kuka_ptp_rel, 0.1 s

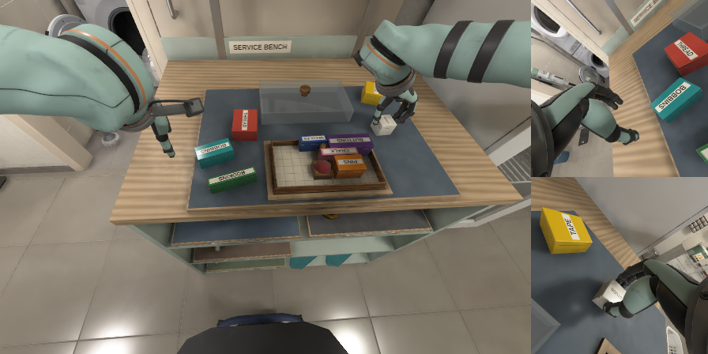R joints 116 64 -104 86 -140 117 -90, 621 -335 55, 0 0 -100, 9 -100 0, 34, tips 13 15 104, 18 61 105, 4 62 105. L joints 128 70 -98 127 102 -98 137, 520 161 112, 0 0 -100, -94 -35 0, 53, tips 13 -7 105, 18 -72 106, 3 -72 105. Torso joints 117. Base. Head -3 39. Camera 236 -5 403, 55 -4 -84, -5 -100 2

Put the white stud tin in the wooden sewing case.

R: PTP_REL {A1 0.60, A2 0.07, A3 -0.14, A4 0.12, A5 0.09, A6 0.46, A7 -0.35}
R: GRIP(19.1)
L: GRIP(52.8)
